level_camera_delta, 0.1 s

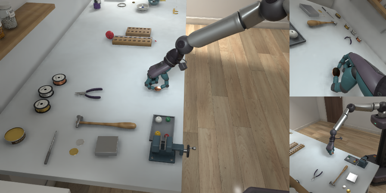R 53 732 937, 0 100 0, -99 0 -13, 17, tips 17 20 107, 18 62 108, 6 44 67, -10 40 59, -21 40 53. Camera 748, 0 64 77, 100 0 0

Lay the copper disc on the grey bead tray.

R500486500500500500485t500502499i500495498m500501498r500501498l500500500
